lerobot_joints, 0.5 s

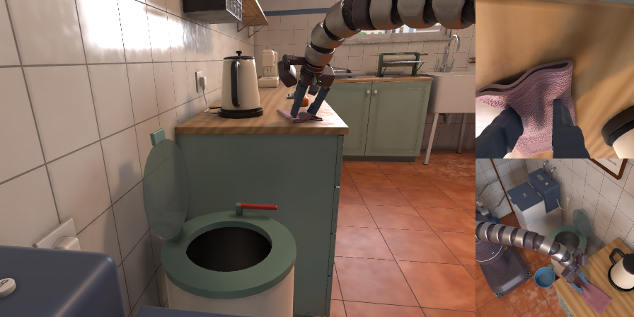R joints -9 25 -15 3 -3 19 28, 788 436 865, 52 24 -82, -27 96 10, 43. Torso joints 75. Camera -290 470 1048, 94 16 -31, 15 -99 -3
{"j1.pos": -9.0, "j2.pos": 25.4, "j3.pos": -15.3, "j4.pos": 2.8, "j5.pos": -2.7, "j6.pos": 19.1, "j7.pos": 27.5, "grip.pos": 37, "t1.pos": 74.7}

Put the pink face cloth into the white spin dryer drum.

{"j1.pos": -4.9, "j2.pos": 24.7, "j3.pos": -16.5, "j4.pos": 4.0, "j5.pos": 5.7, "j6.pos": 17.1, "j7.pos": 24.8, "grip.pos": 18, "t1.pos": 74.6}
